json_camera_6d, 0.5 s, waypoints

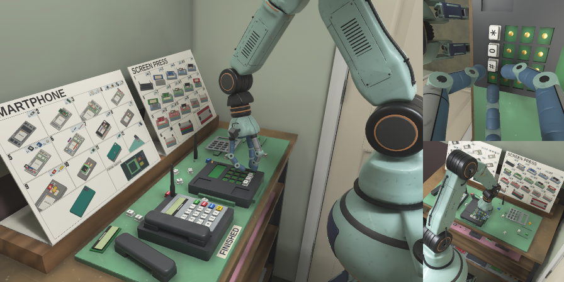R 112 73 950, 17 97 15, -60 -2 80, 24, tips 0 -20 147, 18 10 146, -17 9 146. Base. Camera 526, 2 -91 -41
{"arm": {"position": [0.112, 0.073, 0.950], "rotation": [-0.785, 0.222, -0.578, -0.596, -0.017, 0.803], "gripper": 0.024, "thumb": [0.000, -0.020, 0.147], "index": [0.018, 0.010, 0.146], "middle": [-0.017, 0.009, 0.146]}, "base": [0.000, 0.000, 0.000]}

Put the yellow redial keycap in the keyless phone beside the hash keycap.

{"arm": {"position": [0.105, -0.006, 1.117], "rotation": [-0.709, 0.253, -0.658, -0.702, -0.164, 0.693], "gripper": 0.023, "thumb": [0.000, -0.020, 0.146], "index": [0.017, 0.010, 0.146], "middle": [-0.017, 0.010, 0.146]}, "base": [0.000, 0.000, 0.000]}
